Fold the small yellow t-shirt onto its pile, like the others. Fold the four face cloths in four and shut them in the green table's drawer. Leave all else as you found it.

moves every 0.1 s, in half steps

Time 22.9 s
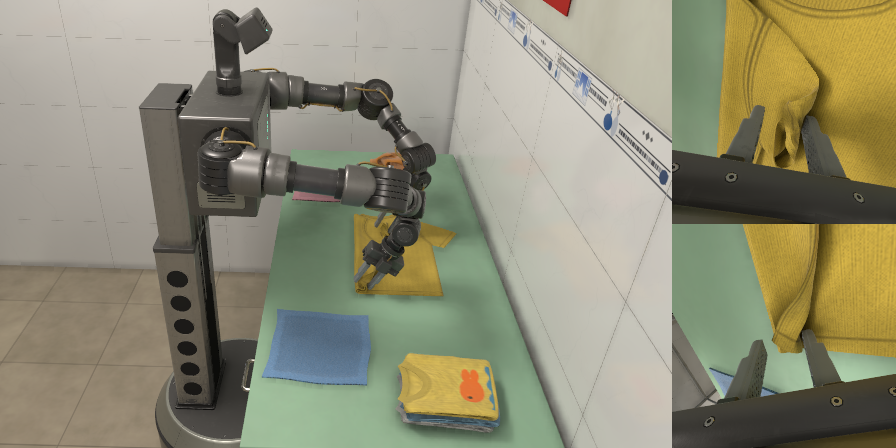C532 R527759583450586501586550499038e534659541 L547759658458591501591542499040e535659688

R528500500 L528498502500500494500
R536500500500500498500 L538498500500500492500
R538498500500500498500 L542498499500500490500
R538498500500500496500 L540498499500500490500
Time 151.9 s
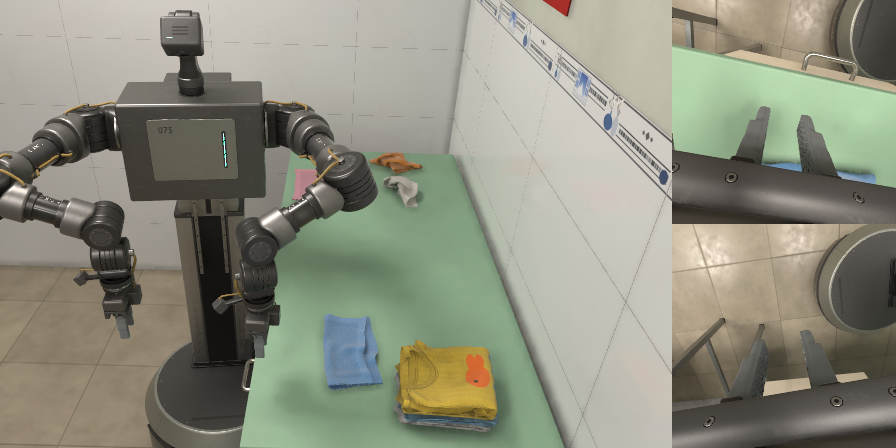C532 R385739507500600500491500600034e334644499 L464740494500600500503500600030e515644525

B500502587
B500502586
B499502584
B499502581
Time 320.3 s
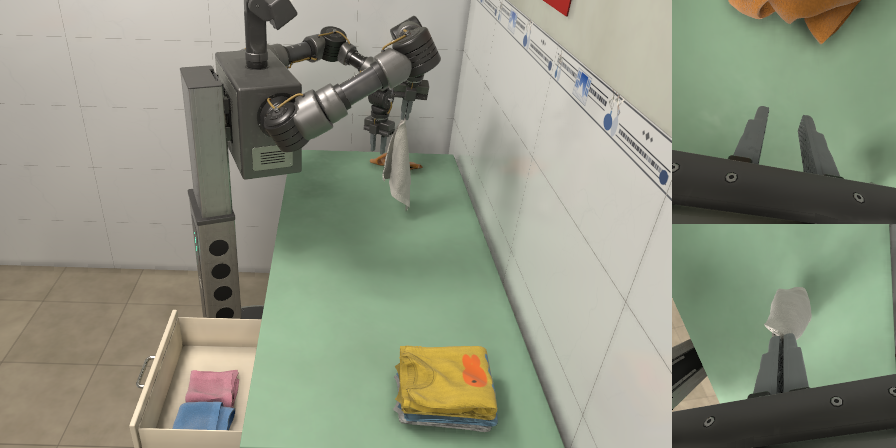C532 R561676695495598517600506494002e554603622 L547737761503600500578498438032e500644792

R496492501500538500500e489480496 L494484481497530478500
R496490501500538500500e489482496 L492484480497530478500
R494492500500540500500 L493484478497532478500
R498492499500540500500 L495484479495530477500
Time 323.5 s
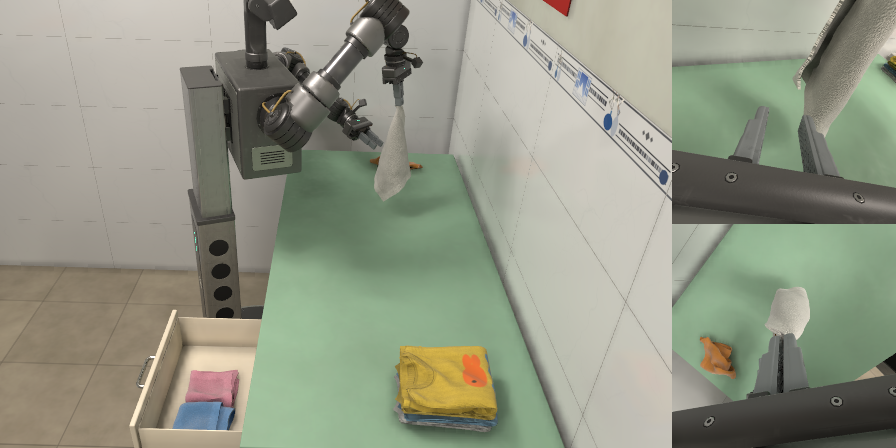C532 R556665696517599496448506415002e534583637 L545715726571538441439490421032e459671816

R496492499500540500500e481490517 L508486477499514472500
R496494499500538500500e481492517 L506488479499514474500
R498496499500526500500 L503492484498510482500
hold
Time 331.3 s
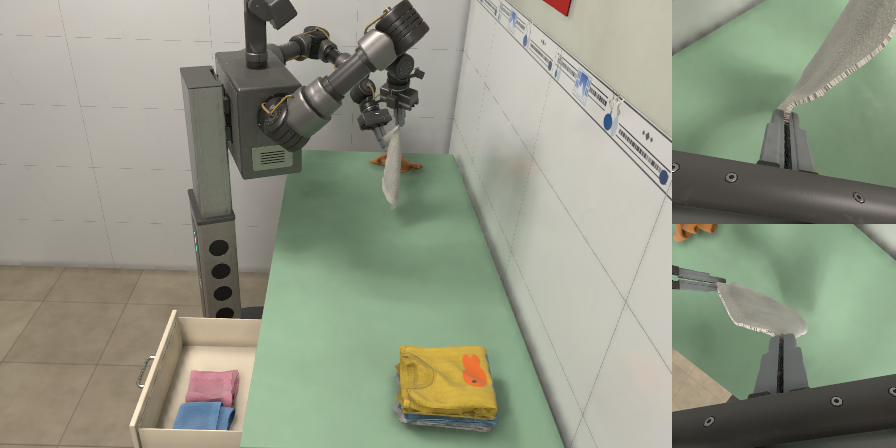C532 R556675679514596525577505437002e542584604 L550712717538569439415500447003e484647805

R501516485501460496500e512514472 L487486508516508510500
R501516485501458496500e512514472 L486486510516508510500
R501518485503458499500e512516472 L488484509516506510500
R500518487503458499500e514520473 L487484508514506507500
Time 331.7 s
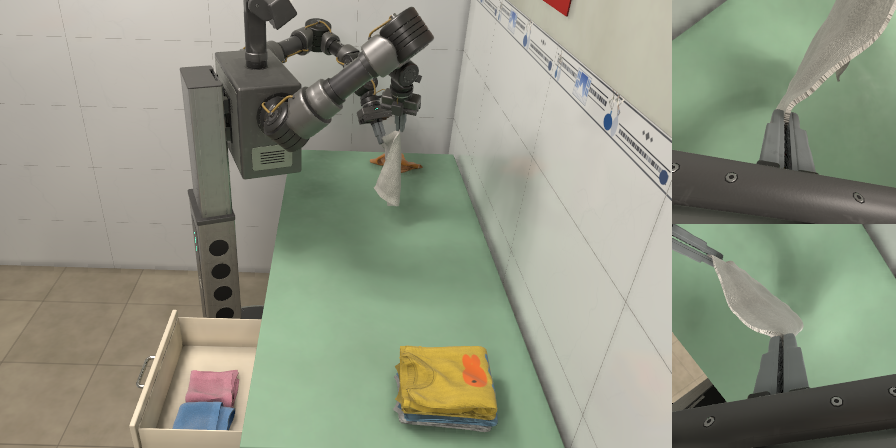C532 R556679676508595530593504463002e544587598 L547709719530578445413500451003e487639803

R502518488503458499500e515522476 L487484506514506507500
R502518488503458497500e516522478 L485484505516508508500
R502520488503460497500e516522480 L487484506516508508500
R500522487503460499500e515522482 L487482506516508508500
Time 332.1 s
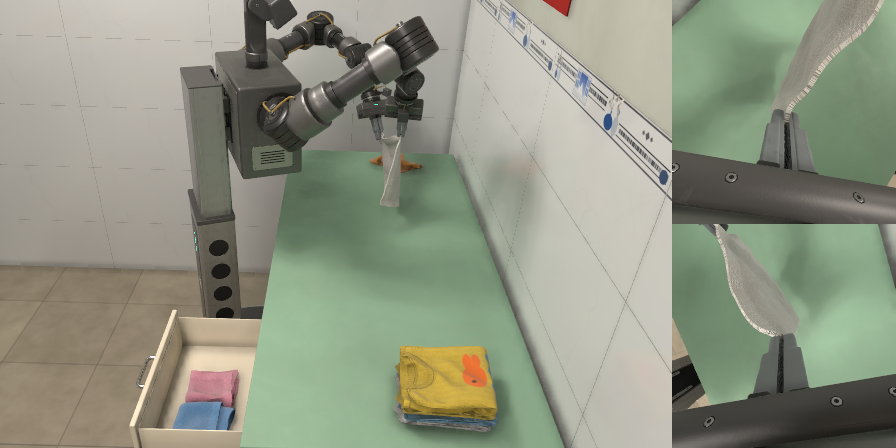C532 R556683674501595532599503489002e547591594 L545706720524585452411500455003e489632800

R500522489503458499500 L487484506516506510500
R501520492504458499500e519530483 L488480504518506509500
R501522492504458499500e523538483 L488480504518506509500
R501522490503460499500e522536487 L487480502518508509500
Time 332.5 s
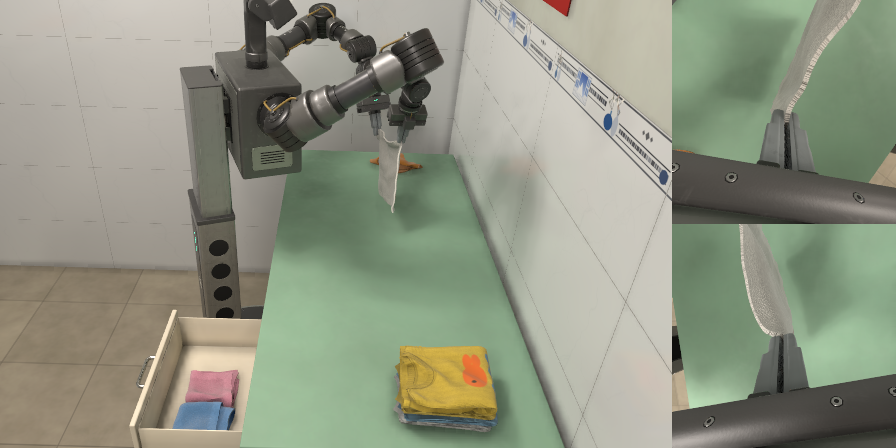C532 R557687672492594534599502517002e551596591 L543702721518591462409500459003e492624795

R501522492503464499500 L487480502516508508500
R500522494503470499500 L489480502517508506500
R499524496503482499500 L489480502517506506500
R498524495503492499500 L487478500518506509500
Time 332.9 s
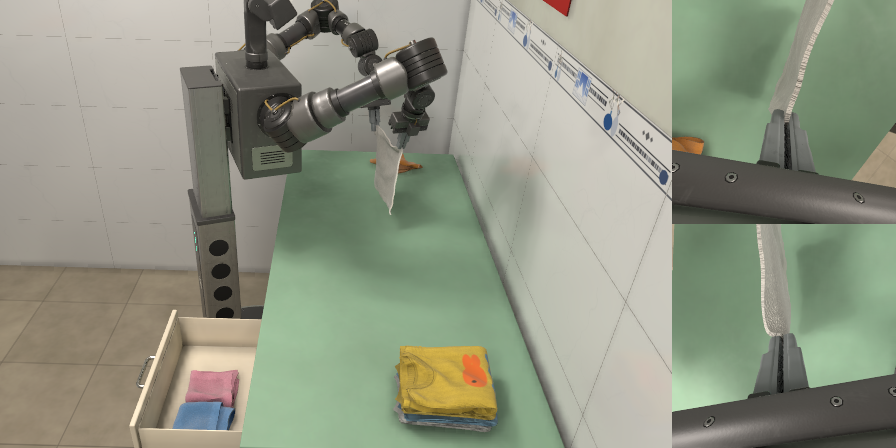C532 R557691671487593533594501533002e553601590 L540699721512595471407500463003e494617789

R498526495504500499500 L488478498518506509500
R499524496 L490478499519506507500
L494486500
R498506499 L496494499506502502500
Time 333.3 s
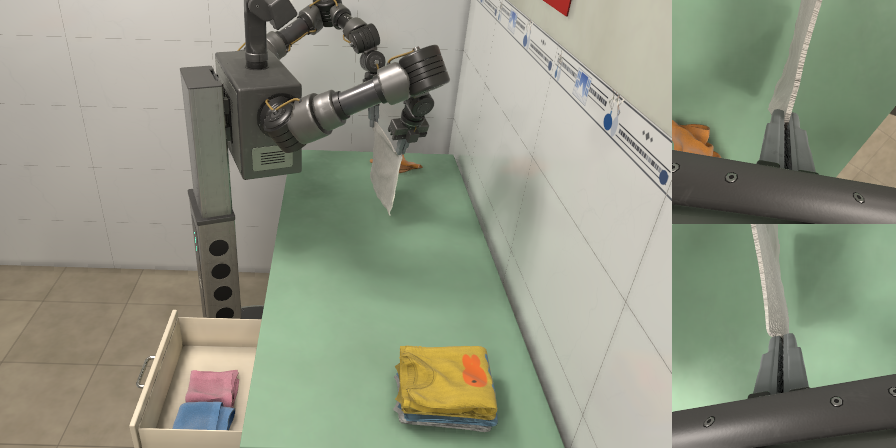C532 R557695670487593535594500533002e555604589 L539695721508598481406500466003e497611783

L497500501
hold
hold
hold
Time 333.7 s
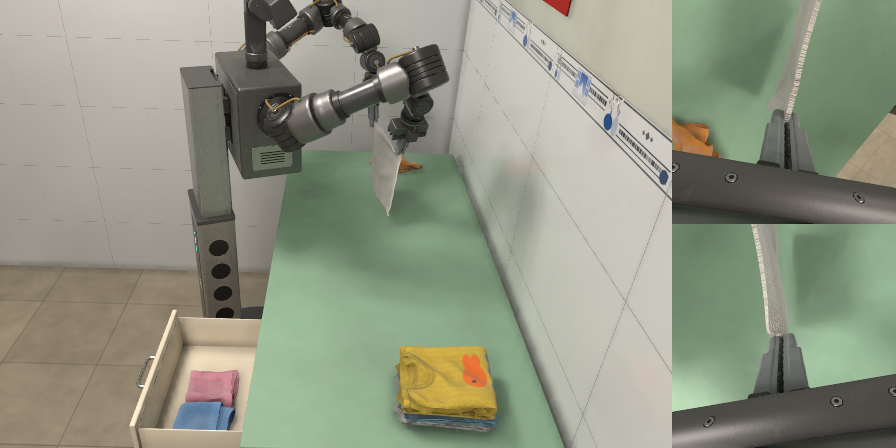C532 R556695670488593535594500533002e555604589 L539695721507598481406500466003e497610782

hold
R500500500
hold
hold
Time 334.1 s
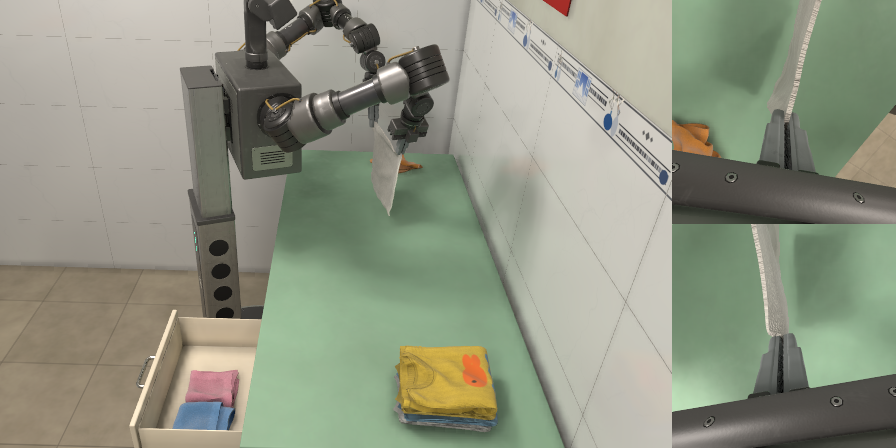C532 R557695670488593535594500533002e555604589 L539695721507598481406500466003e497610782

hold
hold
hold
hold
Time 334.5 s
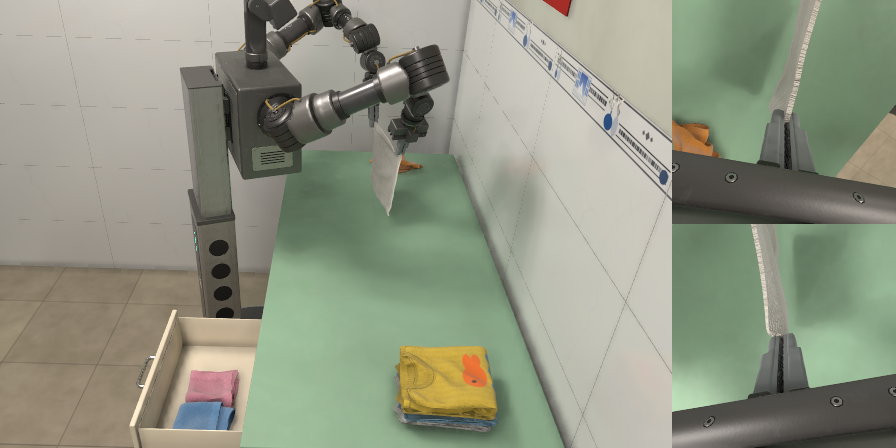C532 R557695670488593535594500533002e555604589 L539695721507598481406500466003e497610782

hold
hold
hold
hold
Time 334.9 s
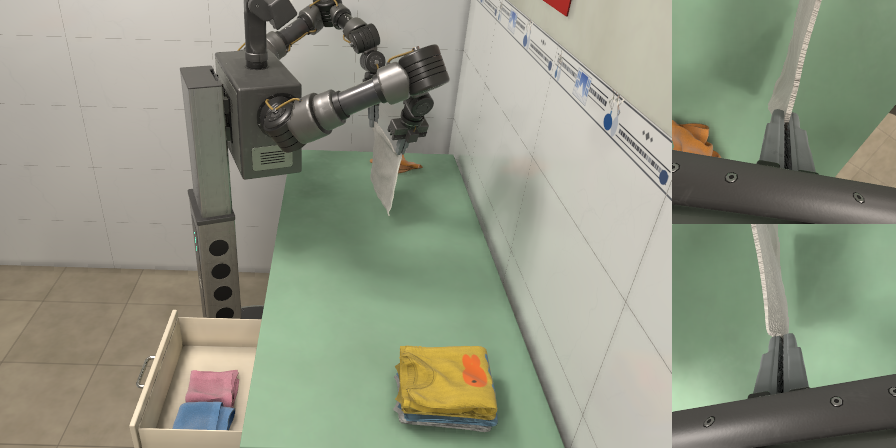C532 R557695670488593535594500533002e555604589 L539695721507598481406500466003e497610782

hold
hold
hold
R500502500 L500502500
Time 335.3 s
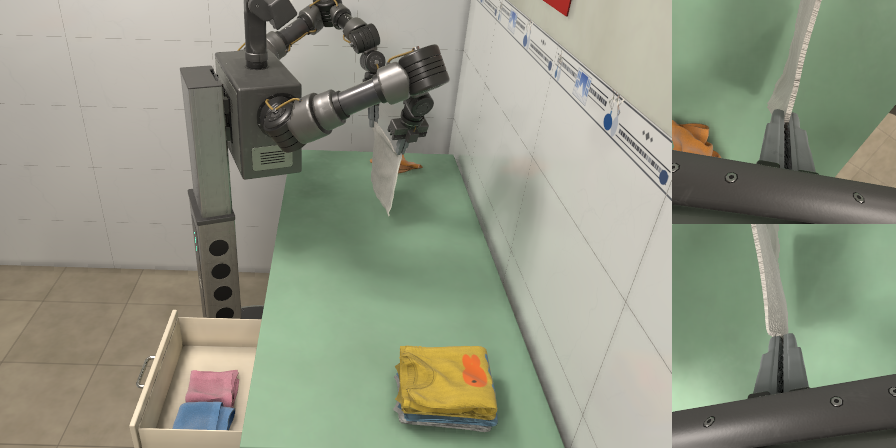C532 R557695670488593535594500533002e555604589 L539695721507598481406500466003e497610782

R499510497498498499500 L497516501500502500500
R498522495496498499500 L495532502
R496528492e511520504 L492542504
R498530495496500499500e516528503 L494542504
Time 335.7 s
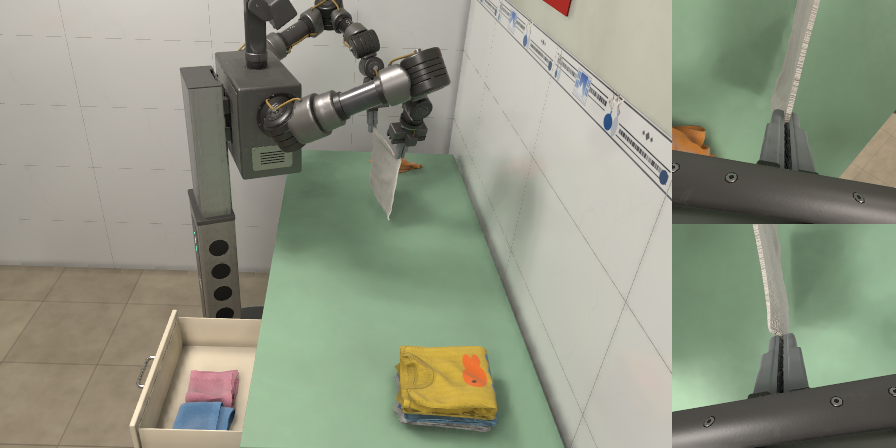C532 R556699669488593533594500534002e556606590 L538701722507598481406500466003e498614783

R507530498496500501500e517530506 L504538506499500502500
R518530504e515524512 L517532506499500504500
R525530507499500504500 L524530509499500504500
R526528509498500506500 L526528509499500504500
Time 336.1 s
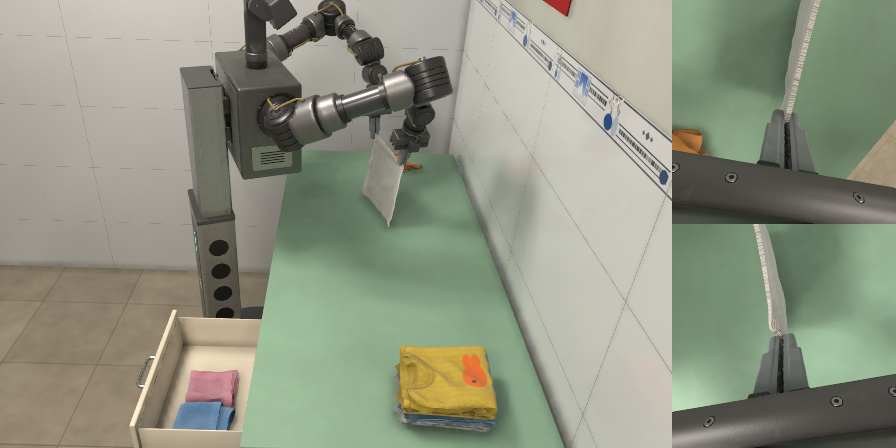C532 R559704670487594532594502533002e559611591 L540706723505598480406498466003e501618783

R528528510 L528528510499500504500
R532528511 L532526511499500504500
R534528512499500502500 L533528514
R536530513 L536530513499500502500
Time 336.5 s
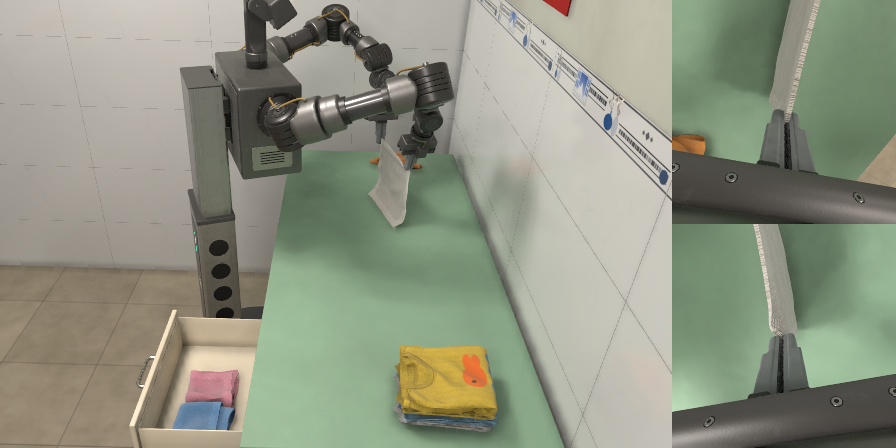C532 R565710672484594531594505533002e562616595 L547713725503598479406495466003e504623781

R538532513499500502500 L536532513
R538534513 L536534513
R536534513e515540518 L537534515
R536534513e514544520 L538534513
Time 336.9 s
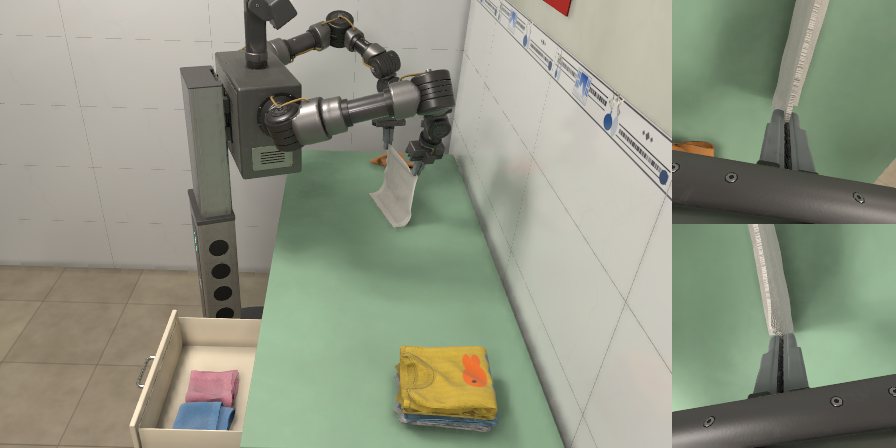C532 R572717675484594531594505533002e564621600 L554719728502598479406495466003e507628779

R536534511e511536517 L538534513
R538534512 L536534513
R536534513501500498500 L534534512
R531534513501500496500 L534532512501500496500
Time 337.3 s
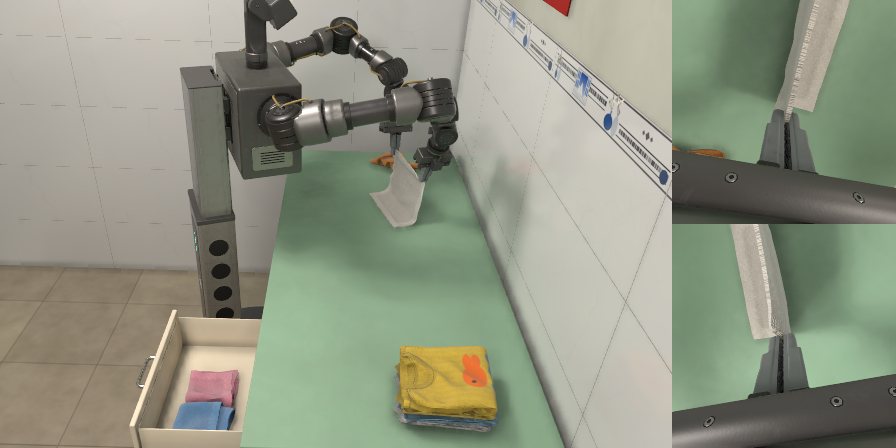C532 R579723677484594531594505533002e566628604 L561726730502598479406495466003e510632776

R532532511 L531532513
R532532511501500496500 L532530511502502494500
R532532511501500496500 L530532511
R532534511500500494500 L532534511501500496500
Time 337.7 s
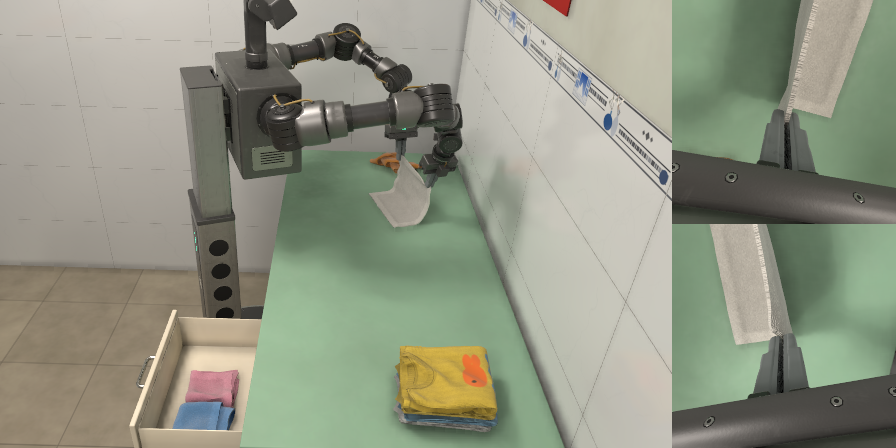C532 R585730679486594532594503533002e567633608 L567732732505598480406498467003e512637773

R532532511 L532534511501500496500
R530530511501500496500e505540517 L530530511502500494500
R519520507 L520520509
hold
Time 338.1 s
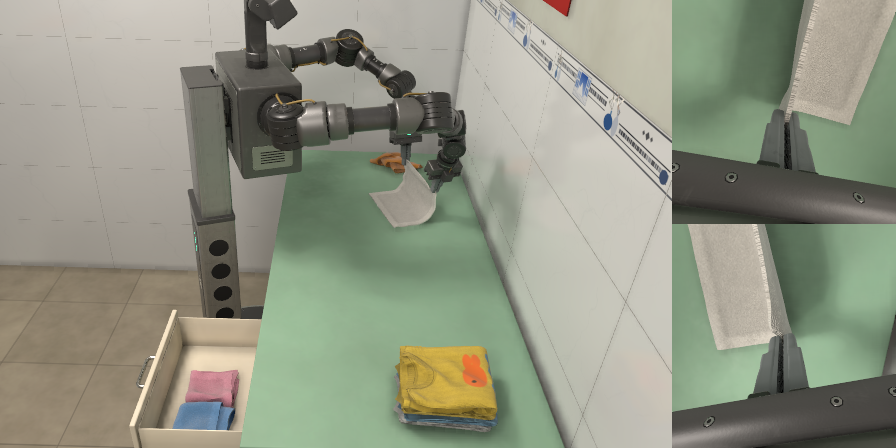C532 R590735681488594532594500533002e568639611 L572737734507598481406500466003e515641770

hold
R498498499
hold
hold
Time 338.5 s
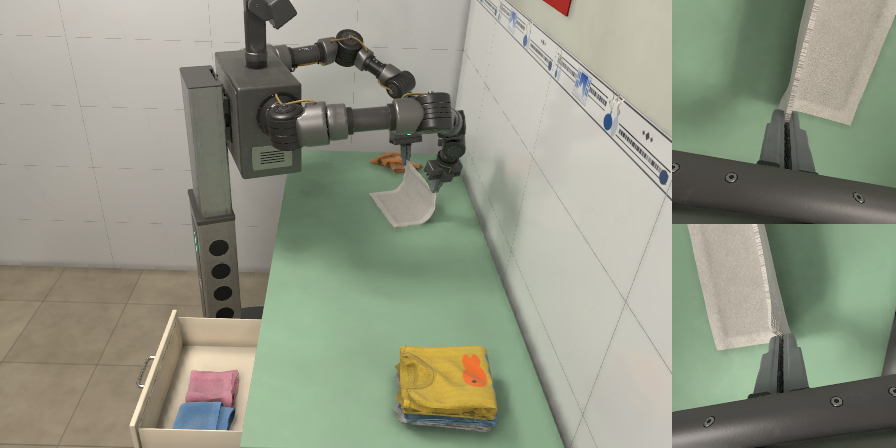C532 R590734681488594532594500533002e568639611 L572737734507598481406500466003e515642770

hold
R489502496502498494500 L489500496501500496500
R475502493503498491500 L477502494503500491500
R465504490505500487500 L469502491504500489500
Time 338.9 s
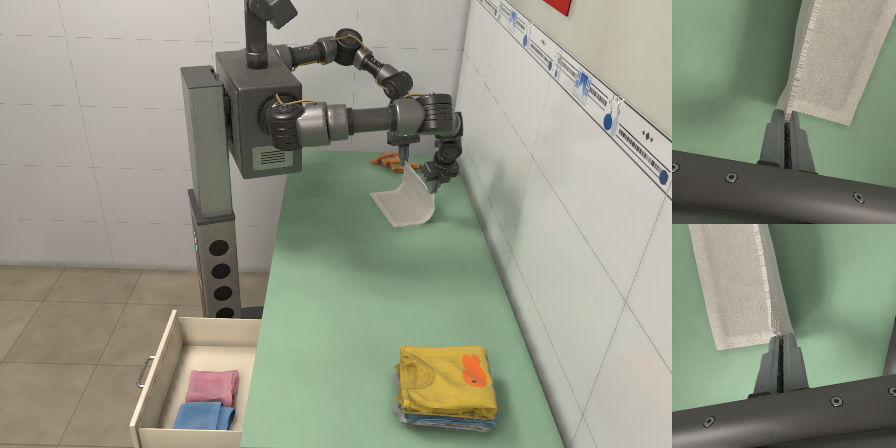C532 R588735680492594534594496534002e568639609 L569737733511598482406504466003e513641772

R464504489505500487500 L469504493505500487500
R464510489505500485500 L469508491505502485500e484496526
R464514489505500485500 L469512491506500483500e485498524
R462518488506500483500 L467514490506500483500e485500524
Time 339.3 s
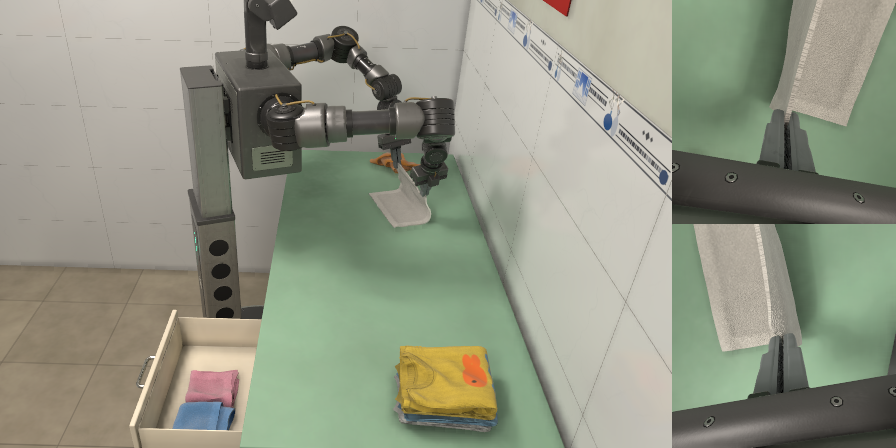C532 R581737679501593537593486533002e568639602 L564739732520597486407514467003e510640777

R462518488506500483500 L467514492504500482500e485504524
R460522488502500482500 L465520492506502483500
R462528488500502481500 L465526492506500483500
R462532488499502478500 L467530492506500483500
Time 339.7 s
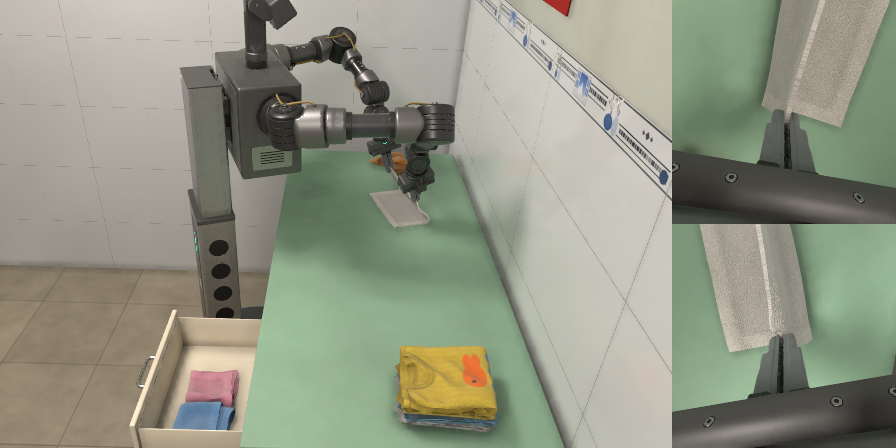C532 R573742676513592538591474532002e568642598 L557743730531594489409526467003e508642781

R464534489499502480500 L469530493506500483500
R465536490498502482500 L470532494506500483500
R469536491498502482500e501552504 L472536494505500485500
R470540489497502484500e501558503 L474538495505500487500
